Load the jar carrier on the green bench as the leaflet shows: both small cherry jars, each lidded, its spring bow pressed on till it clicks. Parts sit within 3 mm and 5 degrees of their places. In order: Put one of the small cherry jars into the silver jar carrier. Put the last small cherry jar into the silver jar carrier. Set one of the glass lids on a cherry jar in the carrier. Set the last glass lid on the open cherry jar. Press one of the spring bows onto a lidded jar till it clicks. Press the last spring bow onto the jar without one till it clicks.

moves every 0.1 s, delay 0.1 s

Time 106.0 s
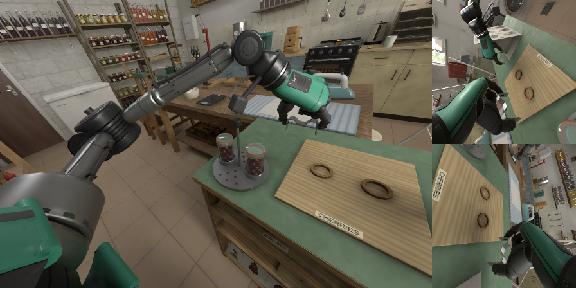C536 R605564290549587512478499598040t515509624i515584625m506545563r490543556l478541551e616521182 L544548331529586542417501556040t515491625i514416625m506455563r490457556l478458550e436532323

L445502488499502501500
L444503488499502501500
Rt504541490 L444503488499502501500
L445503488500502501500
L445503488500502501500
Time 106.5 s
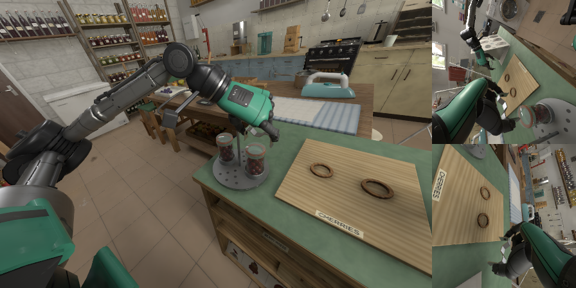C536 R605564290549587512478499598040t515509624i515584625m506545563r490543556l478541551e616521182 L516549325530586541419500559040t514490624i514416625m506455563r490457556l478458550e409534311

L445503488499502501500
L451504490499502501500
L480508500499503501500
L513512511499503501500
L536514517499503501500
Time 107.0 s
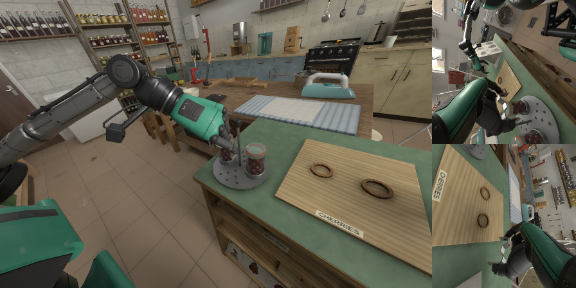C535 R605564290549587512478499598040t516509624i515584625m506545563r490543556l478541551e617521182 L497551322531586540422500562040t514490624i514416625m506455563r490457556l478458550e391533292

L541511516499502500500
L533507512500501500500e527501527
L523504507e518501517
L512501503e511500509
Le504500503
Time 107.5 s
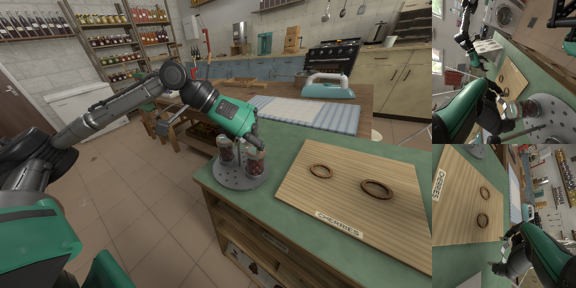C535 R605564290549587512478499598040t516509624i515584625m506545563r490543556l478541551e616521182 L513556328532587538423500564040t514490624i514416625m506455563r490457556l478458550e403535307

L500499501
hold
L500500501
L505506505500501500500t502459490
L511512511
